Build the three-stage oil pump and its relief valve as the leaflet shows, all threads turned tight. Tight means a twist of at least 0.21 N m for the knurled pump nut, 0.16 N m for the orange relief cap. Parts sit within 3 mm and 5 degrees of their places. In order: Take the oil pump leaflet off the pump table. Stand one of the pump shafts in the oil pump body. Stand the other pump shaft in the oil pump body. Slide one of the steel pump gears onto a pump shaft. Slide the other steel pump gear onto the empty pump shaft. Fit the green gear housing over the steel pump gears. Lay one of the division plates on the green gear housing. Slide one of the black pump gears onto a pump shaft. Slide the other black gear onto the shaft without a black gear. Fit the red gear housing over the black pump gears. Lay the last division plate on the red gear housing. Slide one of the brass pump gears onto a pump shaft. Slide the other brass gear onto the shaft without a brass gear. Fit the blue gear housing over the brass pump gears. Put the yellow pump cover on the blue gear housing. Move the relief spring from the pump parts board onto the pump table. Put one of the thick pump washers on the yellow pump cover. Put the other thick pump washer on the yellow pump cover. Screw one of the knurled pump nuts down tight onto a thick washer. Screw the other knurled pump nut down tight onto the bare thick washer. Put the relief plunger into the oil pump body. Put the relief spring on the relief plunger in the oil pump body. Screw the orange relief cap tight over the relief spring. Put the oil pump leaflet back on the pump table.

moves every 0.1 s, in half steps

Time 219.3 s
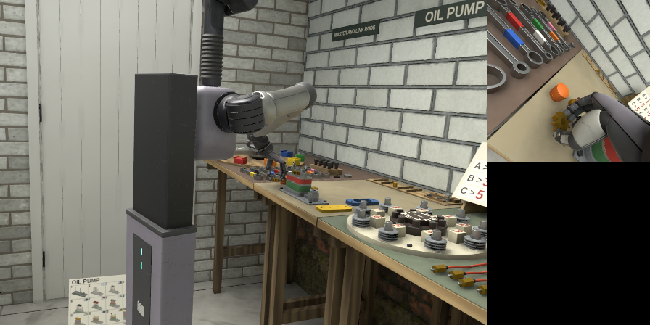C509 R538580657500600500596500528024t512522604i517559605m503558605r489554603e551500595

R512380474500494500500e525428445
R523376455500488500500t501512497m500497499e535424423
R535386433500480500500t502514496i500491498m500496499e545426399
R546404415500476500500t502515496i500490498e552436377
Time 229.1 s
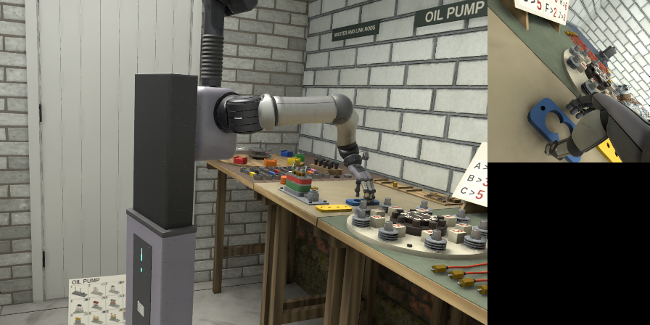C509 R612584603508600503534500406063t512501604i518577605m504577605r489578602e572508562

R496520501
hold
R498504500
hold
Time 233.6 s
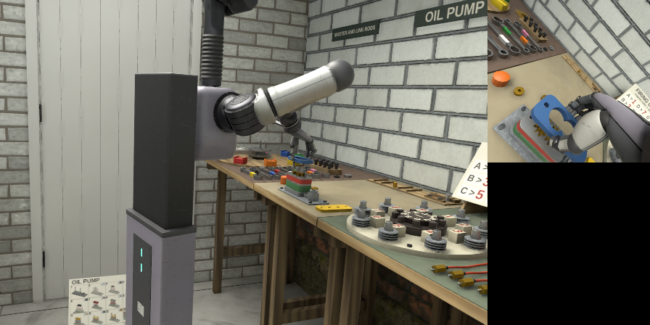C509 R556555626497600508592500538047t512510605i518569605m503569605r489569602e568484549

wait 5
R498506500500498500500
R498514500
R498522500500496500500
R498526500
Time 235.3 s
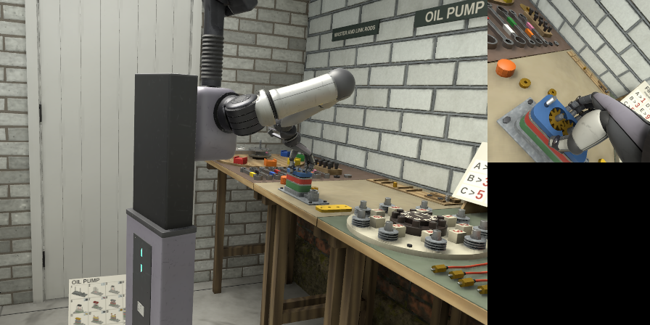C509 R557567626496600508592500540047t513510605i518569605m503569605r489569602e570491553

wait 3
Rt500514498i500493499m500495499r500498500
Rt500499500i500499500m500499500r500499500
Rt500499500i500501500m500502500r500502500
Rt500498500i500503500m500503500r500503500
Rt500497500i500504500m500504500r500504500
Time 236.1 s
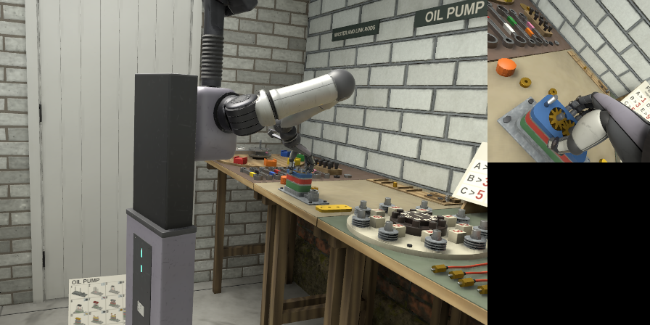C509 R557568626496600508592500540051t513508605i518571605m503571605r489571602e570491553

Rt500491500i500508500m500507500r500508500
Rt500493500i500505500m500505500r500505500
Rt500496500r500503500
R500490498
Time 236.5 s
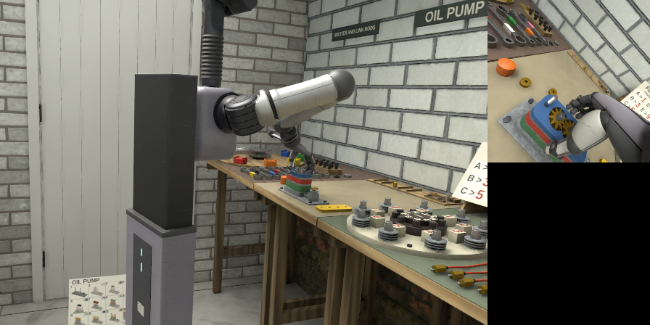C509 R557568626496600508592500540064t513501605i518577605m503577605r489577602e570491553

R501472496t500501500
R505460485500494500500
R511458470500484500500
R519466456500472500500
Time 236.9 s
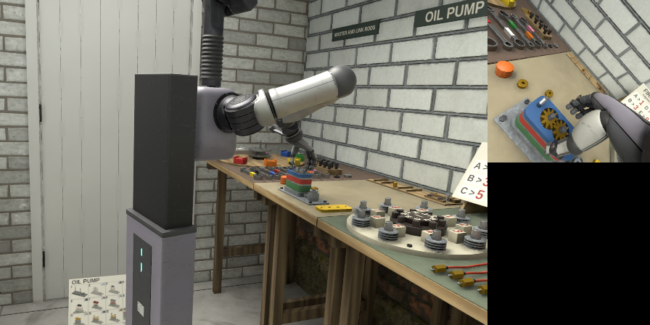C509 R558562623496600508590500544064t513501605i518577605m503577605r489577602e570488548

R523480445500462500500
R526492441500454500500
R526500439500450500500
R526506441500448500500
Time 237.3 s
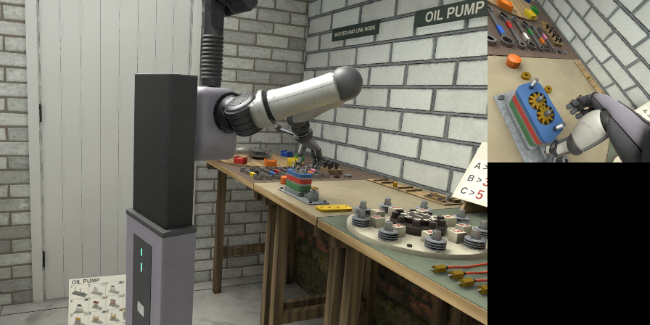C509 R562561614494600507577500563064t513501605i518577605m503577605r489577602e569490530

R524512441500448500500
R525516443500448500500
R525516443502448500500
R526518443502448500500
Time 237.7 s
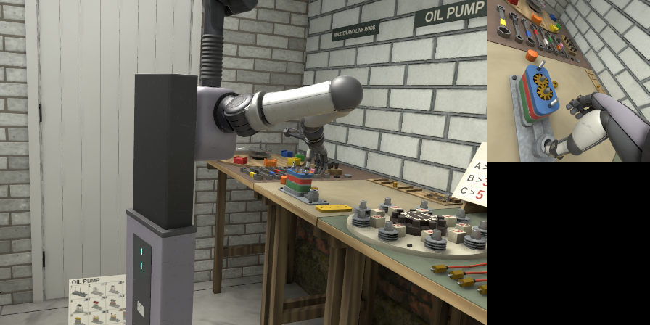C509 R566563606492600505560501580064t513501605i518577605m503577605r489577602e565497513

R526516443502446500500
R526518443500446500500
R526518443500446500500
R525518443500446500500
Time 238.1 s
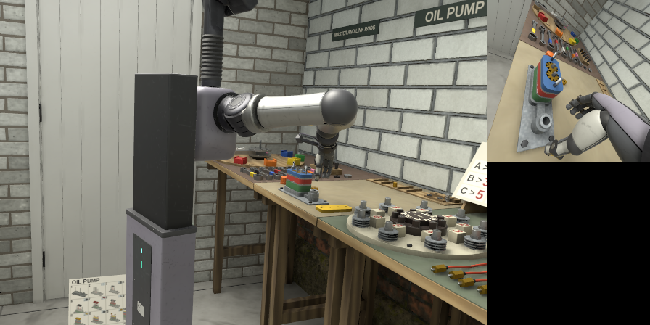C509 R571566595490599503532501595064t513501605i518577605m503577605r489577602e559506501

R525518443502446500500
R525520443502446500500
R525522445502446500500
R525526445500446498500
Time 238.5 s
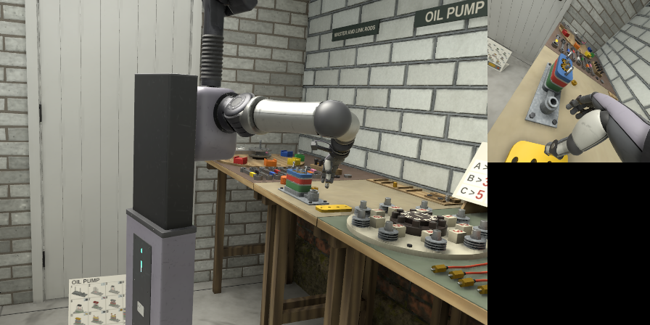C509 R575570586489599501505500600064t513501605i518577605m503577605r489577602e555513495

R523530447500446498500
R522536451500448500500
R519542456500448500500
R516544467502456500500
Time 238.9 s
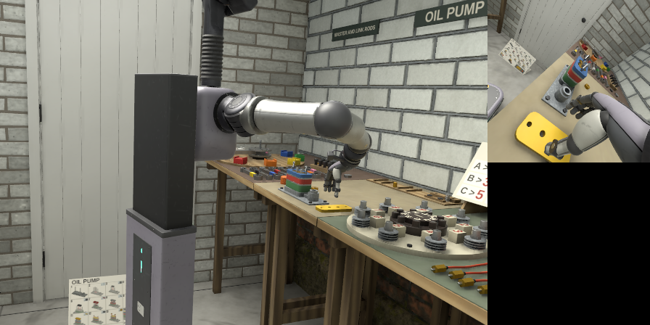C509 R578575578490599498477500597064t513501605i518577605m503577605r489577602e555513495

R510542478
R506534489500484498500
hold
R500510498
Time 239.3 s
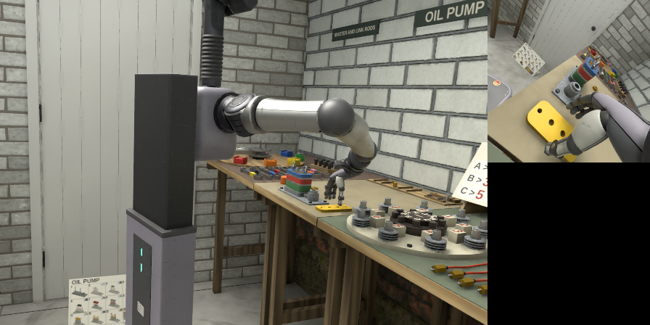C509 R580580576490599497468500595064t513501605i518577605m503577605r489577602e557512498

hold
hold
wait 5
R498512502
R499524504
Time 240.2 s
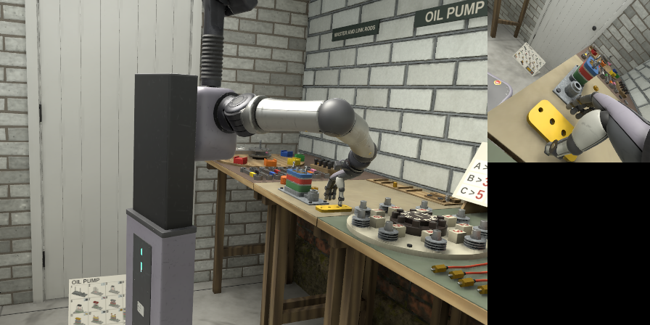C509 R580581576491600497468500595064t513501605i518577605m503577605r489577602e558512498

R499532504500502502500
R499530504
hold
R498510502500500500500
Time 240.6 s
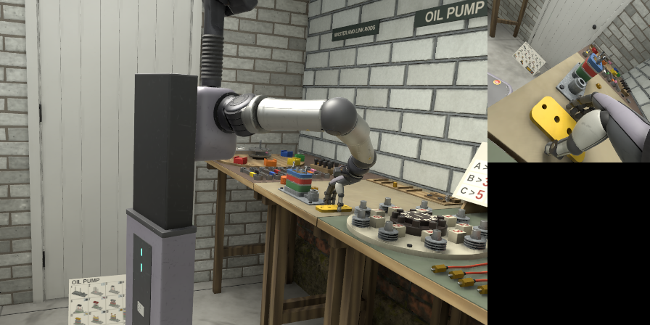C509 R579586576490599497468500595064t513501605i518577605m503577605r489577602e559511500

hold
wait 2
R498498500
hold
Rt500503500i500496500m500496500r500496500
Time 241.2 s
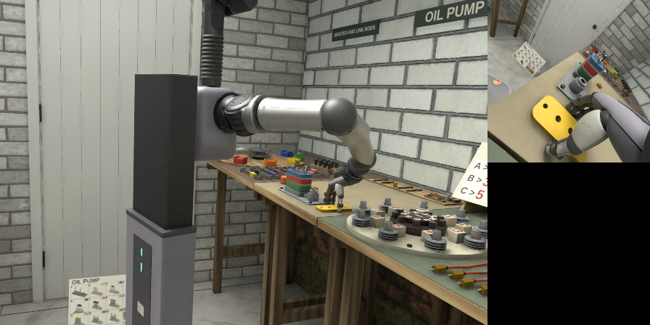C509 R579586576490599497468500595063t513501605i518577605m503577605r489577602e559511500

Rt500511500i500488500m500488500r500488500
Rm500488500
Rt500509500i500496500m500495500r500495500
Rt500503500i500499500
Rt500515498i500493499m500497499r500498500
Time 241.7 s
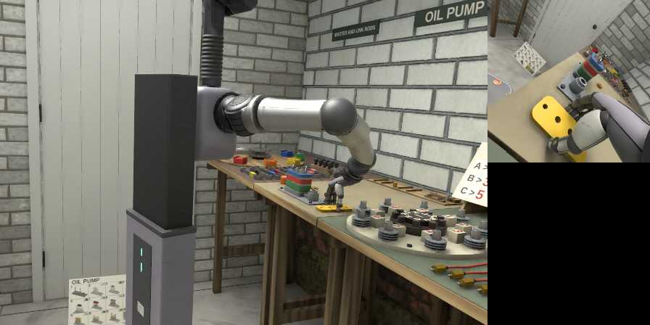C509 R579586576490599497468500595049t513507605i518569606m503569606r489569602e559511500

Rt501526495i499486498m500493498r501497500
Rt501529494i499485497m500492498r501496499
R498496502t501530493i499482497m500489498
R498480502i500482497
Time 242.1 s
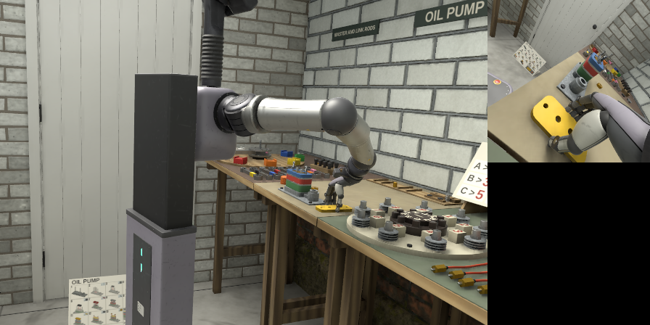C509 R579586576490599497468500595046t513509605i517568605m503568605r490568602e559511500

R498460502r500496500
R495430507
R492406514500502500500
R489402520500510500500
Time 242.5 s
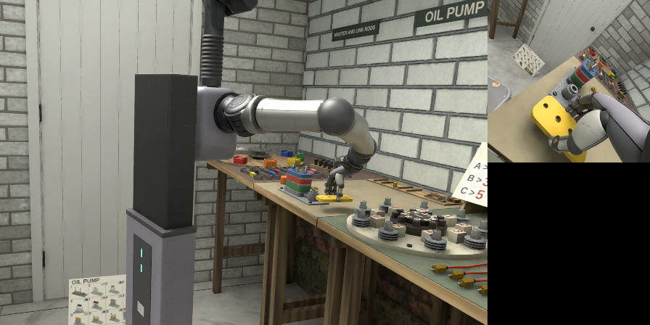C509 R579576578490599497469499595046t513509605i518568605m503568605r489568602e557511498

R488410524500522500500
R487424529500534500500
R484434533500544500500
R481442540500550500500
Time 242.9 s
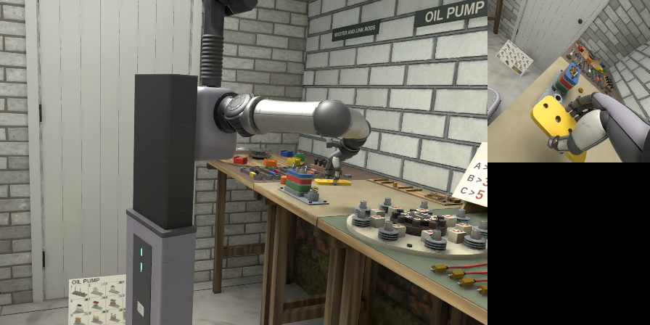C509 R577564582490599499486500599046t513509605i518568605m503568605r489568602e555512495

R478448547500552500500
R475456553500552500500
R474462557502554500500
R472470560502554500500e515470518
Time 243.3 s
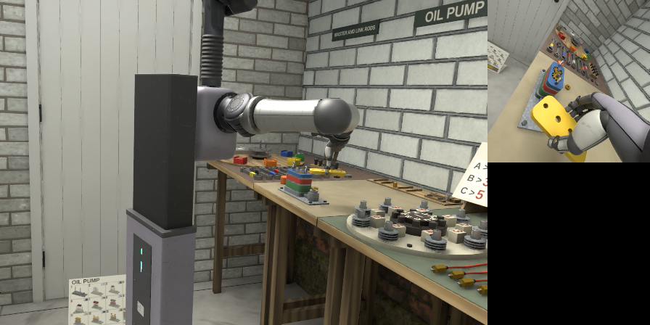C509 R574558590490599501514500599046t513509605i518568605m503568605r489568602e555511495

R470476562502554502500e521460529
R468480562502552502500e528450542
R469482564500552502500e532438555
R469482564502554502500e532430566
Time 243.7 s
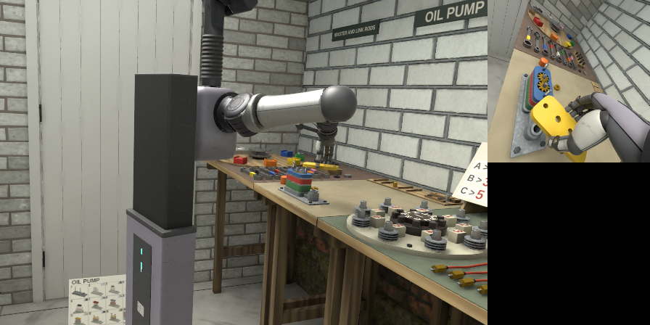C509 R569555599491599504540500591046t513509605i518568605m503568605r489568602e559504500

R467484567502554500500t499530493m501490498e534428577
R469484566502554500500
R467484567502554500500
R469486564502554502500t501529493
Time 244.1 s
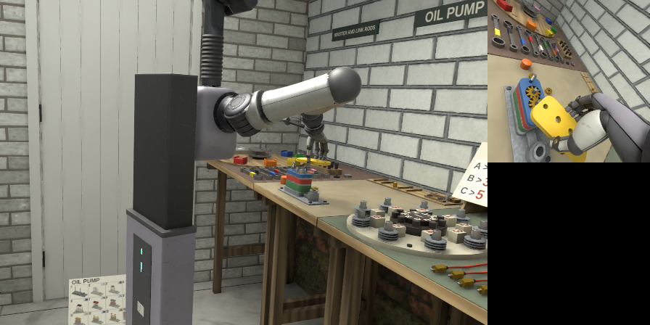C509 R565553609492599506565500576046t512509605i518568605m503568605r489568602e564492513

R467486565502554502500
R469488564502554502500t501528494i499484497
R469492566502554500500
R469500564500554500500
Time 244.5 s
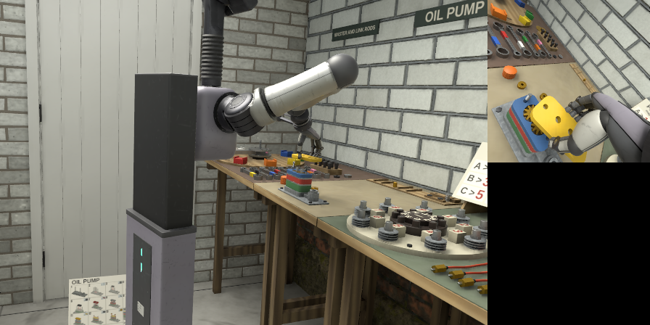C509 R560551619494599509583500555046t512509604i517568605m504568605r489568602e566482531

R468508562500550500500
R476516547500536500500
R483522529
R490518514502510500500
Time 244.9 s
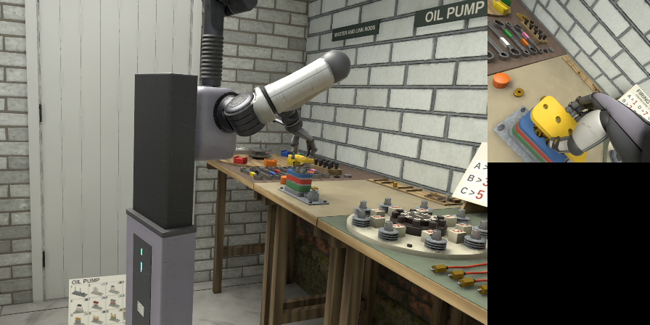C509 R557554626496599510592500539046t512509604i517568605m504568605r489568602e565478548

hold
hold
R498500500
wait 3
Rt502527495i500485498
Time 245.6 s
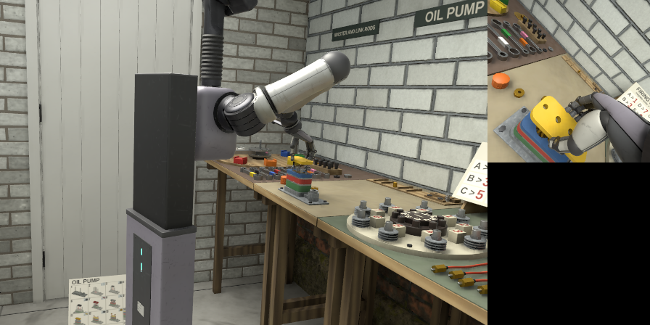C509 R557555626496599511593500537046t512509604i517568605m504568605r489568602e565479550

hold
hold
R498506502496500499500e503506508
R500514502t502530493i500484497
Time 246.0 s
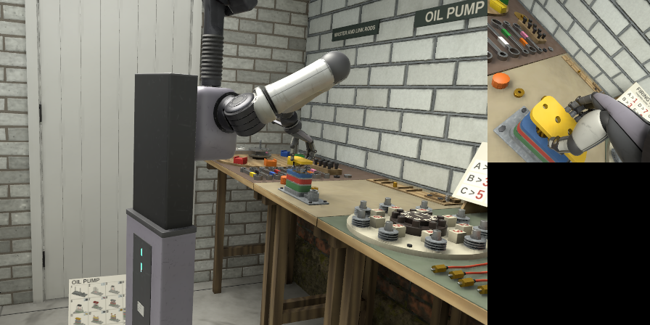C509 R557555626496599510593500537047t513509605i518567605m504568605r489568602e565479550

R500524502496498499500
R498528500
R498530500
R496530501
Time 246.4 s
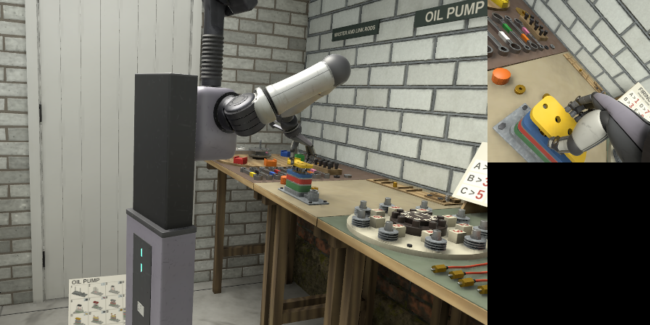C509 R557560626496600508592500538046t513509605i518567605m504568605r489568602e566481552

R498530500
R498528500
hold
R498510500
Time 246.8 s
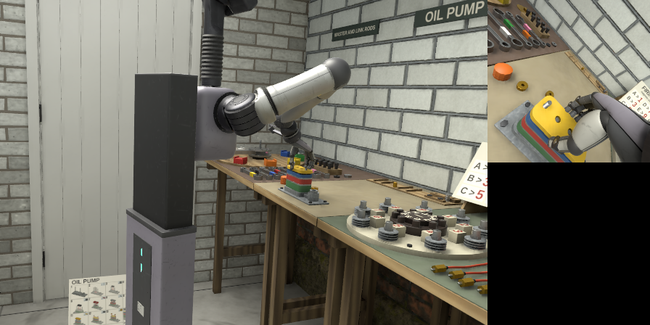C509 R557564626496600508592500538046t513509605i518568605m504568605r489568602e566483554

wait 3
Rt500522496i499488498m500493498
Rt500508500i500496500m500497500r500499500
Rt500499500i500501500m500501500r500501500
Rt500498500i500502500m500502500r500503500
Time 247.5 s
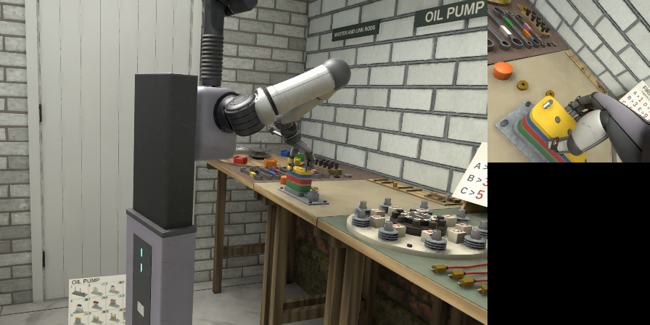C509 R557565626496600508592500538050t513506605i518569605m503569605r489569602e567483554

Rt500498500i500503500m500504500r500504500
Rt500497500i500504500m500504500r500505500
Rt500491500i500510500m500510500r500510500
Rt500493500m500508500r500508500
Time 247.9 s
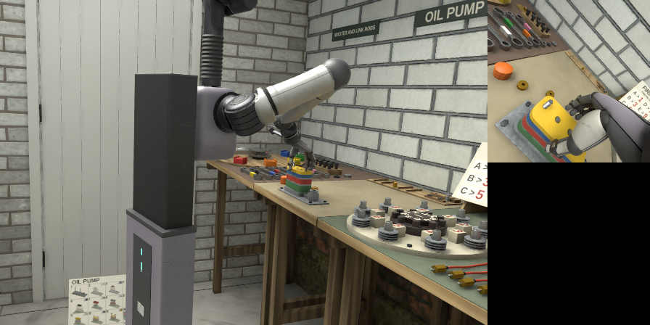C509 R557565626496600508592500538064t513500605i518576606m503576606r489577603e566483554

hold
hold
R498498500t500501500
R498488500
R498476500
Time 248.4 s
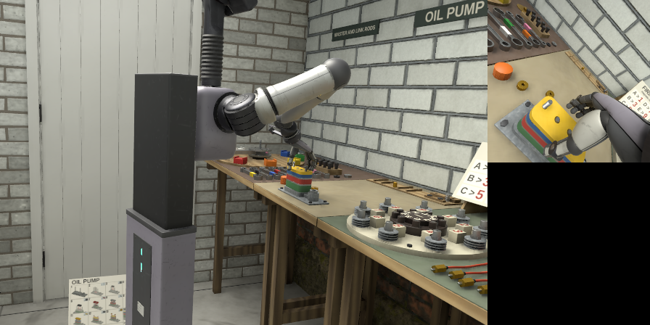C509 R557564626496600508592500538068t513499605i518580605m503579605r489580602e566483554

R498470500
R498472500
R498480500
hold
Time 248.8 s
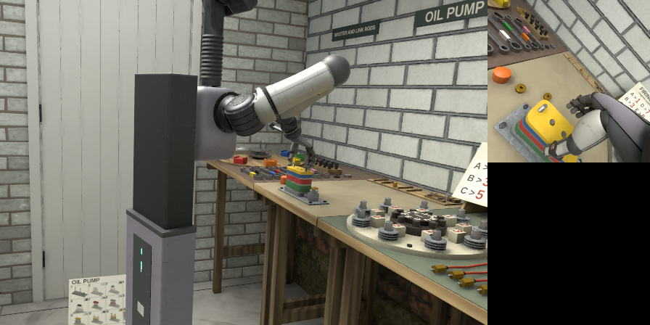C509 R557560626496600509592500538068t513499605i518580605m503579605r489580602e566481553

hold
hold
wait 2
Rt500498500i500503500m500502500r500494500
Rt500494500i501506500m501505500r500475493
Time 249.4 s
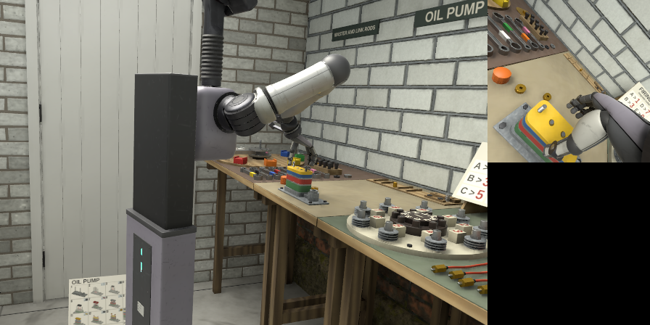C509 R557560626496600508592500538071t513498605i518582605m503581605r489576602e565481552

Rt500492499i502508499m502508500r502458475
Rt500493499i502506499m502508500r502464460
Ri501503499r503481462
Rr501495478
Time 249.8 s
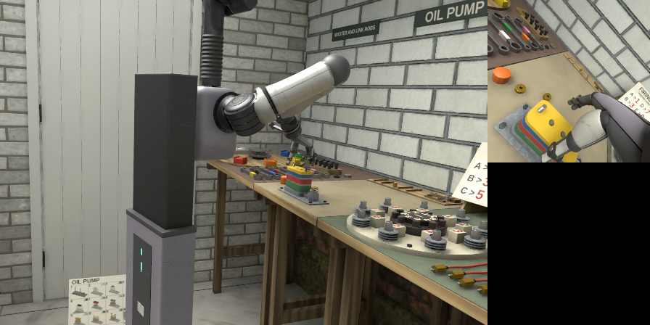C509 R557560626496600508592500538081t513490603i520589604m505589606r492534561e565481552

hold
Rr500500497
hold
Rr500500499
hold
R500490500t500513501i500488501m500492500
R505474495t500516501i500484501m500488500
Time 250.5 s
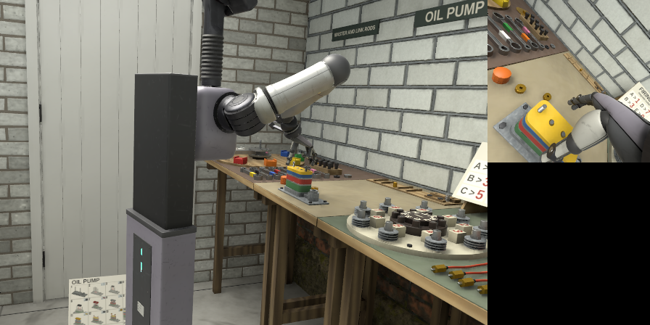C509 R557560626496600508592500538081t513492604i520586605m505588606r492534555e565481552

R523466480498508500500t500514501i500486501m500489500e499492462
R551466453498522498500t500512500i500488500m500489500e501496439
R575478430496534499500t500514500i500488500m500488500e503504426
R593492415494544499500t500513500i500489500m500488500e506512420
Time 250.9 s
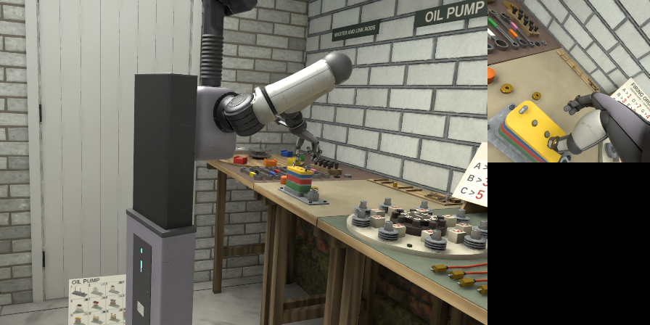C509 R563555621497600508595500530046t513511605i520567605m505572606r492534555e566480545

R600506407494548499500t500504500i500495500m500488500
R603514405494550499500t500503500i500496500m500494500
R603518405494550499500t500503500i500497500m500495500
R605520404494550499500t500507499i500495499m500497499
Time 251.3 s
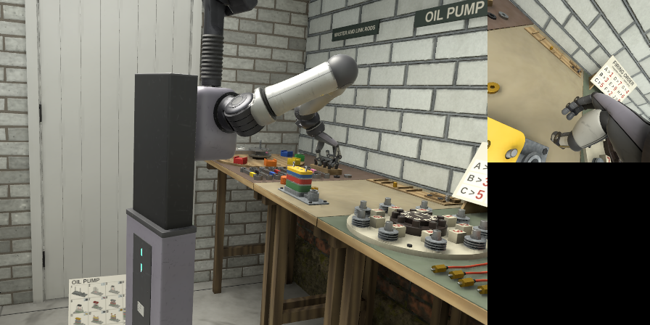C509 R579556606499600505600501505031t513518605i520560606m505561606r492534555e566483533

R605520404494550499500t500502500i500499500m500498500e502532443
R603522405494550499500m500499500
R596522410494548499500
R585522420494542499500
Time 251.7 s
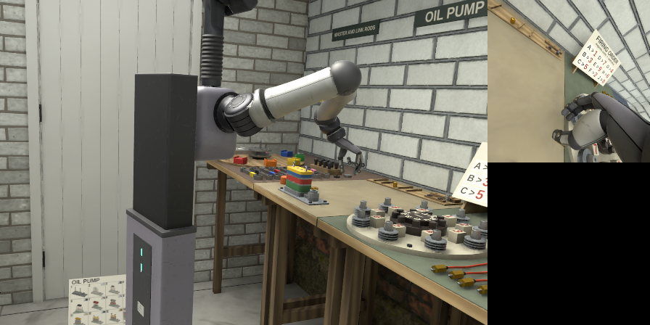C509 R596560592500600502598501479026t513520605i520559605m505559605r492534555e567487525

R568522437494534499500
R549520455496524501500
R530516472498516500500
hold
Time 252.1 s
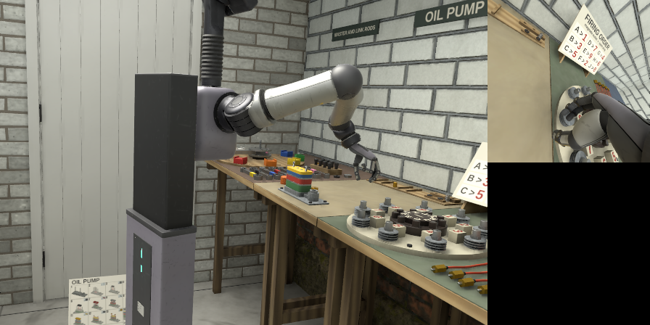C509 R605563583500600500593500464027t513520605i520559605m505559605r492534555e567490523

hold
R500500498
hold
hold
hold
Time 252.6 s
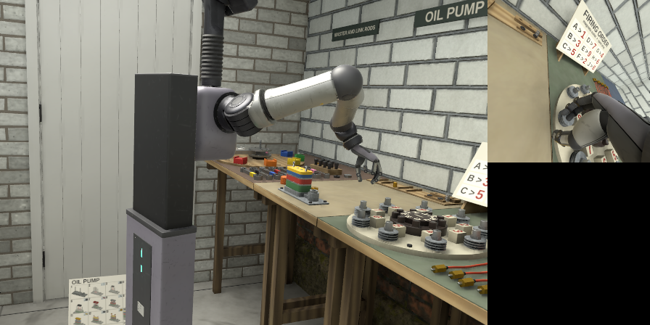C509 R606564582500600500593500462027t513520605i520559605m505559605r492534555e567490523

B501498503
B502493513
B504486528
B507479543
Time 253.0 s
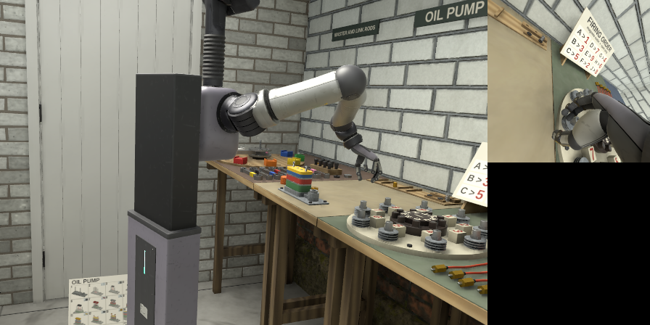C509 R608564587500600500595500467027t513520605i520559605m505559605r492534555e571490525

B509472555
B511467564
B512465571
B513463575
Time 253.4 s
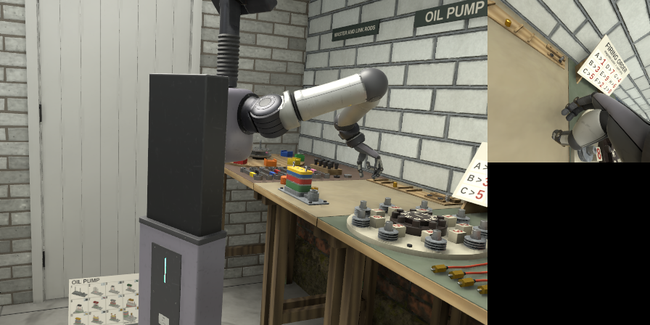C509 R614564606500600500599500486027t513520605i520559605m505559605r492534555e588490537

B513463575
B512464572
B511468565
B509472556
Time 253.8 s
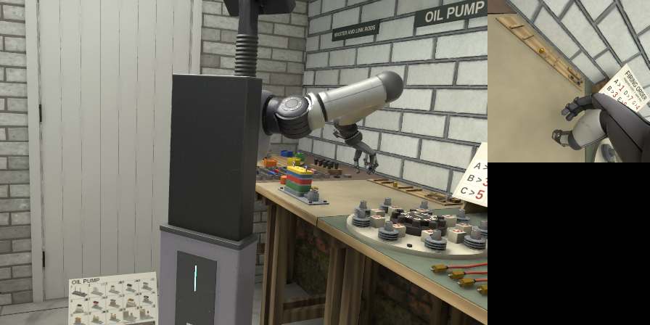C509 R616564627500600500600500506027t513520605i520559605m505559605r492534555e604490555

B508478545
B505484532
B502492517
hold
